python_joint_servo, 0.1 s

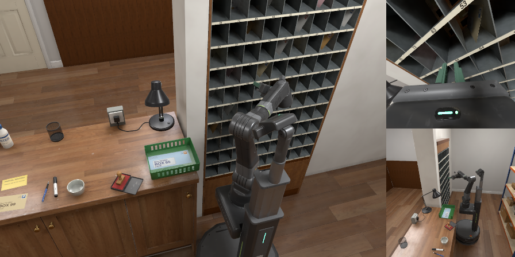R joints 52 -9 91 74 66 -46, 417 -172 398, 96 19 -20, 7 -86 -50, 16. Torso joints 421. Camera -921 558 1385, 72 -20 -66, -26 -96 0
arm.servo_j([0.911, -0.149, 1.592, 1.289, 1.154, -0.795])
arm.gripper.move(0.016)
torso.move(0.421)

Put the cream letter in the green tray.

arm.servo_j([0.967, -0.112, 1.583, 1.450, 1.023, -0.926])
